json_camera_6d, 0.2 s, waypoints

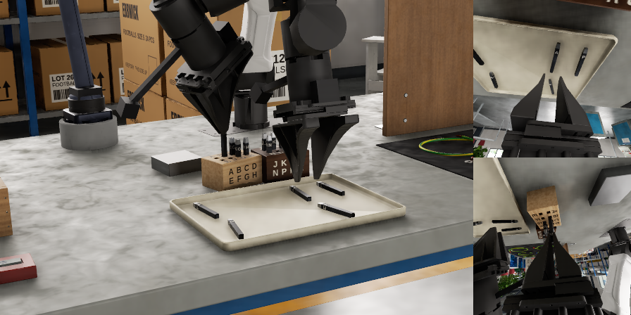R -23 -44 1106, 48 68 55, -62 -18 76, 5. L 91 19 1035, 12 99 2, 94 -12 32, 25. Camera 330, -3 -97 -26
{"right": {"position": [-0.023, -0.044, 1.106], "rotation": [-0.621, 0.707, -0.339, -0.621, -0.179, 0.763], "gripper": 0.005}, "left": {"position": [0.091, 0.019, 1.035], "rotation": [-0.324, 0.018, 0.946, 0.939, -0.116, 0.324], "gripper": 0.025}}

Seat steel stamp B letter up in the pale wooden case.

{"right": {"position": [-0.024, -0.037, 1.108], "rotation": [-0.620, 0.707, -0.339, -0.621, -0.179, 0.763], "gripper": 0.000}, "left": {"position": [0.091, 0.024, 1.034], "rotation": [-0.322, 0.020, 0.946, 0.940, -0.115, 0.322], "gripper": 0.024}}
